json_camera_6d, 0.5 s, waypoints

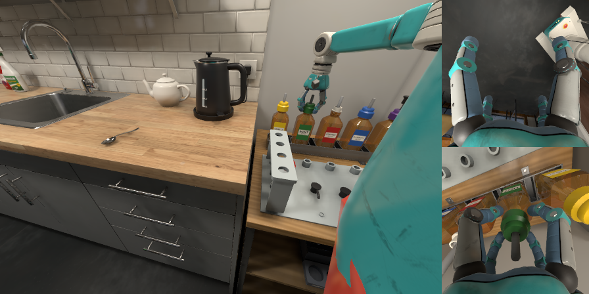R 356 -158 635, 0 84 55, -21 -54 82, 53, tips 0 -33 123, 33 0 123, 0 33 123, -33 0 124. L -530 118 45, 0 84 54, 68 -40 61, 126, tips 0 73 123, 73 0 123, 0 -73 123, -73 0 123. Base. Head -47 33. Camera 414, 0 -84 -54
{"right": {"position": [0.356, -0.158, 0.635], "rotation": [-0.977, 0.121, -0.177, -0.215, -0.535, 0.817], "gripper": 0.053, "thumb": [0.000, -0.033, 0.123], "index": [0.033, 0.000, 0.123], "middle": [0.000, 0.033, 0.123], "ring": [-0.033, 0.000, 0.124]}, "left": {"position": [-0.530, 0.118, 0.045], "rotation": [-0.732, -0.369, 0.572, 0.681, -0.398, 0.614], "gripper": 0.126, "thumb": [0.000, 0.073, 0.123], "index": [0.073, 0.000, 0.123], "middle": [0.000, -0.073, 0.123], "ring": [-0.073, 0.000, 0.123]}, "base": [0.000, 0.000, 0.000], "head": [-0.821, 0.575]}

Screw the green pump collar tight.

{"right": {"position": [0.356, -0.158, 0.635], "rotation": [-0.269, 0.528, -0.805, -0.963, -0.150, 0.224], "gripper": 0.052, "thumb": [0.000, -0.032, 0.123], "index": [0.034, 0.000, 0.123], "middle": [0.000, 0.032, 0.123], "ring": [-0.032, 0.000, 0.124]}, "left": {"position": [-0.530, 0.118, 0.045], "rotation": [-0.732, -0.370, 0.572, 0.681, -0.398, 0.614], "gripper": 0.126, "thumb": [0.000, 0.073, 0.123], "index": [0.073, 0.000, 0.123], "middle": [0.000, -0.073, 0.123], "ring": [-0.073, 0.000, 0.123]}, "base": [0.001, 0.000, 0.000], "head": [-0.821, 0.575]}
